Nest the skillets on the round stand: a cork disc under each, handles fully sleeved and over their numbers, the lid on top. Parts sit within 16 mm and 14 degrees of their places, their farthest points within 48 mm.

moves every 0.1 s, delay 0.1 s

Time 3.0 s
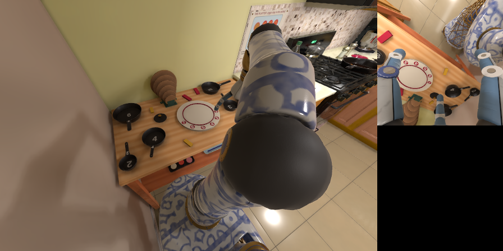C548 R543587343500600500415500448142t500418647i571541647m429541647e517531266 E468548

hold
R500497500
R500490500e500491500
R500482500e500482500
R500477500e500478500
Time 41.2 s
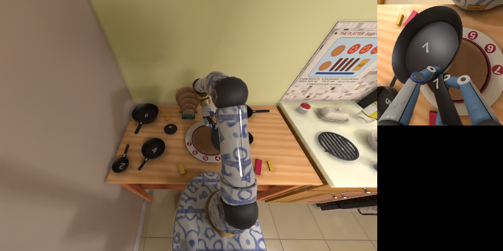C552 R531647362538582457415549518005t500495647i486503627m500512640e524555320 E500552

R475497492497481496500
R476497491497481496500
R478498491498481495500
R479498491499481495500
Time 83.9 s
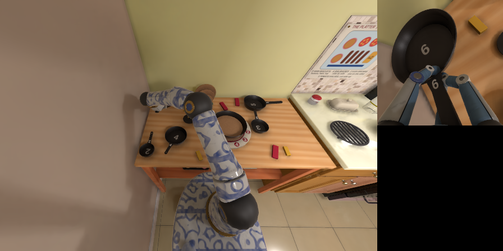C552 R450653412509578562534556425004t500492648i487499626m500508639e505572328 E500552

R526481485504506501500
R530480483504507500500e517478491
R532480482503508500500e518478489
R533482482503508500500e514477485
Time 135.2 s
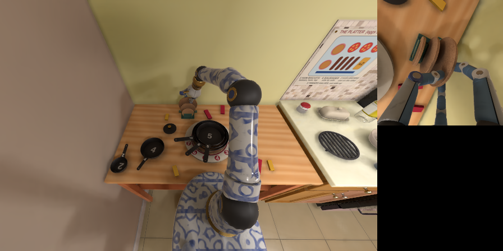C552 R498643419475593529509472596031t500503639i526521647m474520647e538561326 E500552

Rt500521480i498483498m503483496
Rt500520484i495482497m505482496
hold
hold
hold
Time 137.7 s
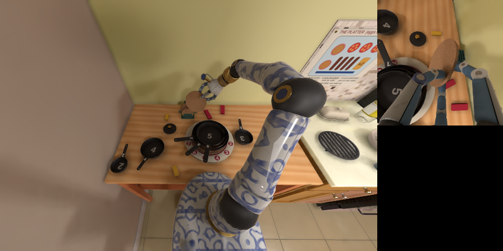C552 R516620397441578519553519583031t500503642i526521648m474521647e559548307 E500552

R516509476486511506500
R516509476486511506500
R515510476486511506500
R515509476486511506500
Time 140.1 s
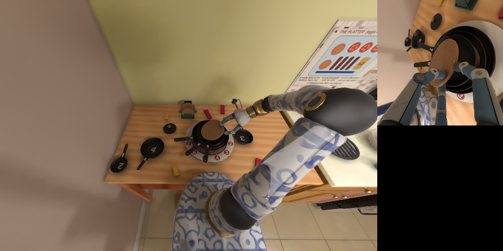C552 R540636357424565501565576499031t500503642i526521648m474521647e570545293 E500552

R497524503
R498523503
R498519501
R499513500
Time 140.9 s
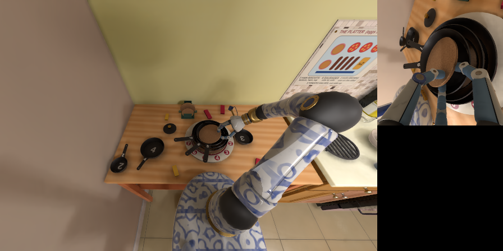C552 R539649358423564501564577499030t500502641i526520648m473520647e575552300 E500552

Rt500500498i501485496m503483496
R500500500t500491505
Rt500487502i500491497m502490497
Rt500488501i500496498m500495498
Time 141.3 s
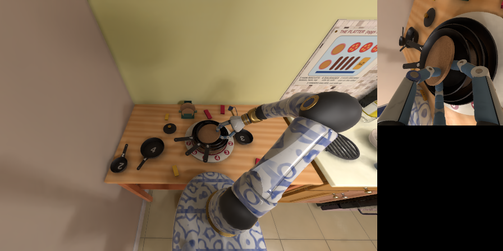C552 R539650358423564501564577499029t500490646i528511645m474510646e575552300 E500552

Rt500488500i500505501m497505500
Rt500486500i500514503m495515502
Rt500485502i500509503m497511502
Rt500494502i500504501m499505501
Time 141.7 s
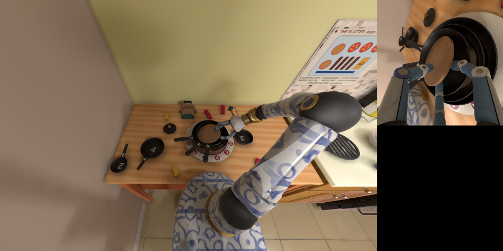C552 R539650358424565501565576499045t500474646i528517646m472516646e575552300 E500552

Ri500499500m501500501
Ri500498500m502499501
Rt500501501m502498501
Ri500499500m503498501
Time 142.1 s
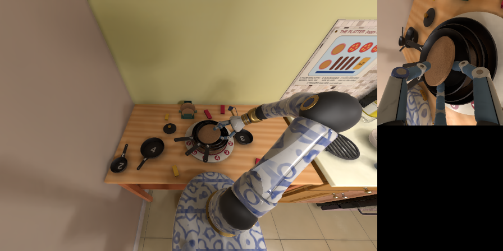C552 R539650358424565501565576499048t500470648i528518647m472518647e575552300 E500552

Rm501499500
Rm499500499
hold
R501499500500500497500
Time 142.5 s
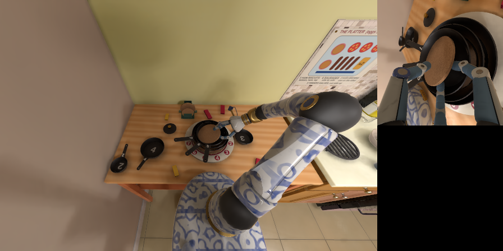C552 R539650358424565501565576499047t500470648i528517647m473516647e575552300 E500552

R503498500500500493500m499501500
R504497500500500489500
R505497500500500486500
R505496500500500484500
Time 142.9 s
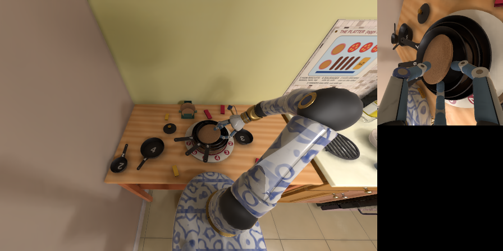C552 R541649358432573501573568499047t500470648i528517647m472517647e571548299 E500552

R506493500500500484500
R507484500500500490500t500502499i501500500
R507474500500500496500t500503499m499500500
R506474499t500503499
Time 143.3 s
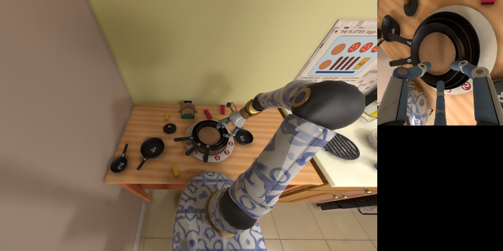C552 R544644358446584501584554499047t500471648i528517647m472517647e562542295 E500552

R504480499
R502489500t500501499
hold
hold
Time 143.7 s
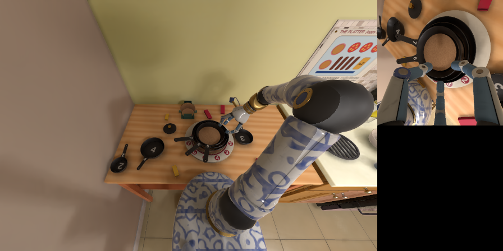C552 R545637358447585501585553499046t500474647i529517647m471517647e559539291 E500552

R500500500
Rt500487500i510505500m490505500
Rt500477502i517509502m483509502
Rt500475502i517510501m483509501
Rt500475500i517510500m483510500
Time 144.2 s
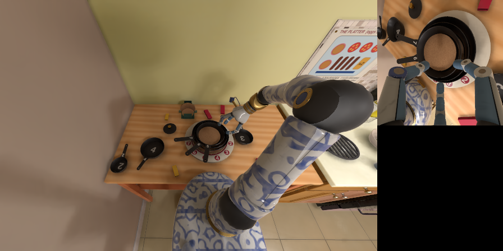C552 R545637358447585501585553499065t500462647i536521648m464521648e559539291 E500552

Rt500478498i517510498m483510498
Rt500482498i517510497m483510497
Rt500487499i515508497m486508497
Rt500491499i511506498m489506498
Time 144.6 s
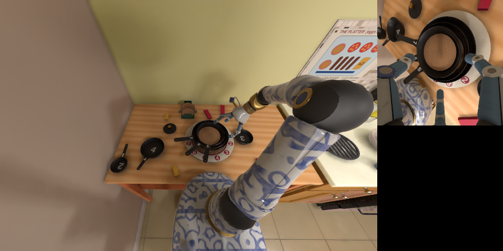C552 R545637358447585501585553499116t500433647i557533647m443533647e559539291 E500552

Rt500492499i508505498m492504498
Rt500492499i507504499m493504499
Rt500493499i506504499m494503499
Rt500493498i506503499m495503499
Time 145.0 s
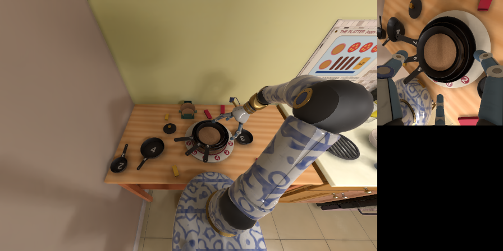C552 R545637358447585501585553499142t500422646i569540645m431540645e559539291 E500552

Rt500492497i506504498m494503499
R498500500t500491496i507504497m494503498
R488500498500499498500t500492496i506503497m494504497
R475499496500499496500t500495498m496503498
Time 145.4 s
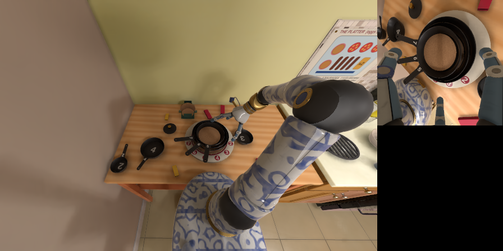C552 R545637358447585501585553499142t500412643i577545643m423544643e559539291 E500552

R460499494501498494500
R449499493501498493500
R444499492501498492500
R442499492502497492500
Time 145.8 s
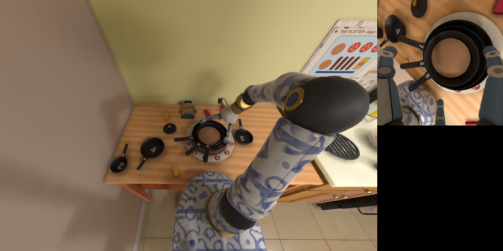C552 R529637355454589500589546502142t500407641i581546641m419547641e549535288 E500552

R443499492502497492500
R443499491501497492500
R443499492501498493500e486499500
R444499492501498493500
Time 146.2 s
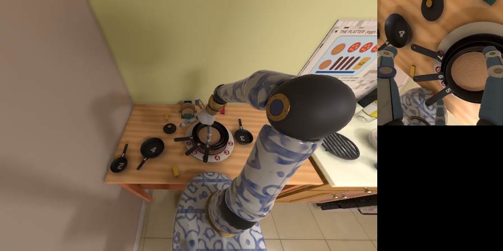C552 R504637352466594500594534506142t500407641i581546641m419547641e538533284 E500552

R444500492501497493500
R444502492501497493500
R446506493501498492500
R448511493501498492500
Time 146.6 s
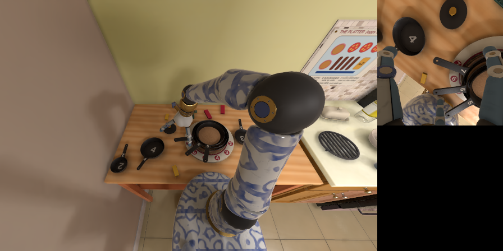C552 R480637348477597500597523511142t500407641i581546641m419547641e532534289 E500552

R450518494501497493500
R452524494500497493500
R454530493500497493500
R457533494501498493500
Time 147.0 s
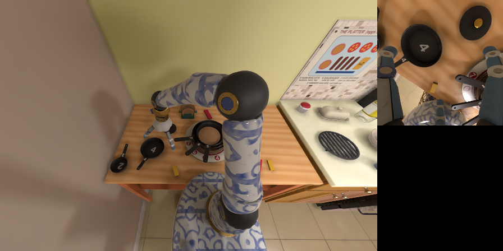C552 R458645345489599500598511515142t500407641i581546641m419547641e519541301 E500552

R464529495501498494500
R474521496500498496500
R486512498
R496504500501500500500
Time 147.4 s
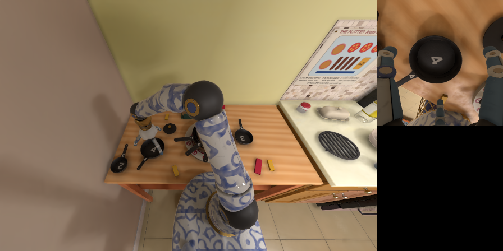C552 R443657343499600499598501519142t500407641i581546641m419547641e504551309 E500552

R500500500
R500500500
hold
hold
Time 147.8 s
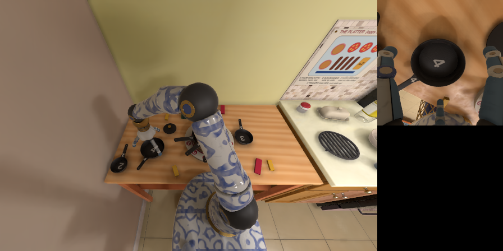C552 R441659343500600500598500519142t500407641i581546641m419547641e502552309 E500552

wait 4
R501499500
hold
hold
hold
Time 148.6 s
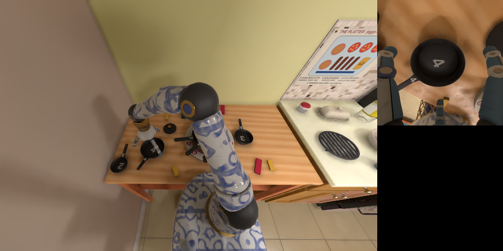C552 R441659343499600500598501519142t500407641i581546641m419547641e502552309 E500552

R500506497t500509504i491495505m511494505
R500511495500501499500
R500516495500502499500i492495505
R501517495t500502501i495497503m503498502e497506506
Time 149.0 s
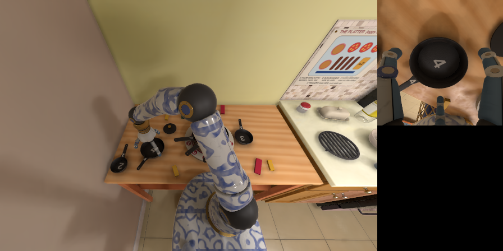C552 R441662341500600500598500518142t500414644i574543645m428542645e501552309 E500552

R501515497i495498501m504497501
R501511499t500501501i495497501m506496501
Rt500504502i496498500m505497500
R500501499t500506502i496498500m504498500
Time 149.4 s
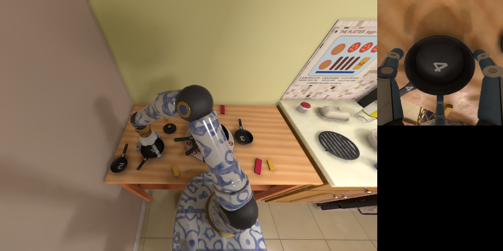C552 R442668340500600500599500517142t500416645i568539647m434538647e500555311 E500552

Rt500506501i501500500m499500500
Rt500505500i501500500
Rt500502500i499499501m501499501
Rt500510503i482490504m517490503
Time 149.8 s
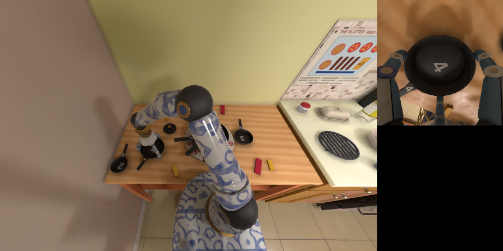C552 R442668340500600500599500517140t500422647i569539646m434538647e500555311 E500552

Rt500523505i466481504m533481503
Rt500533504i455474500m544475498
Rt500533504m543476499
hold
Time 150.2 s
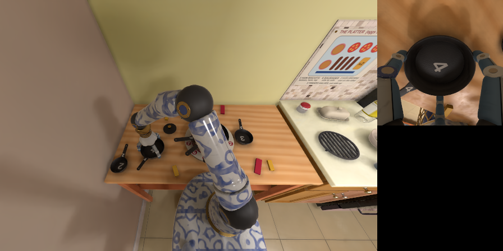C552 R442668340500600500599500517133t500424647i565538647m437536647e500555311 E500552

hold
R499494500
R500488500
R506477501500499499500
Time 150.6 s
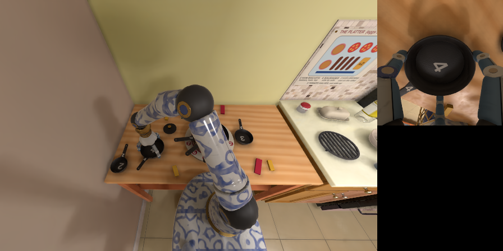C552 R442667340500600500599500517133t500423648i565537647m437536647e500555311 E500552

R513467503500497500500
R521458504500494500500i458475500m542476498
R528455505499492500500
R532459506499491500500
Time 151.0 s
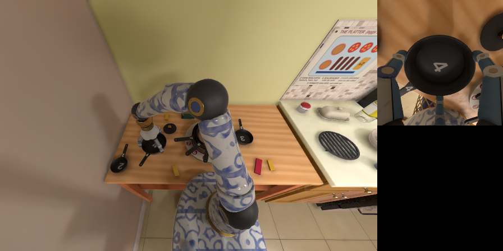C552 R448653341500600500597500523133t500423648i565537647m437535647e507548306 E500552

R535465507500491499500
R538472508500491499500m541475499
R542479508499492499500
R546487509500492500500
